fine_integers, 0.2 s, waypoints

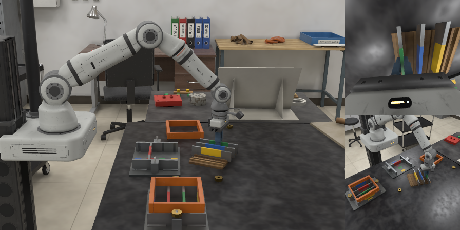R 690 118 36, 0 0 -100, -39 -92 0, 8. Base. Camera 543 -1612 719, -3 95 -31, 100 3 1
68982,11780,3638,-30774,6198,61,783,0,0,0

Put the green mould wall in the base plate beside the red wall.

68413,11482,6798,-30720,6466,66,0,7,0,0
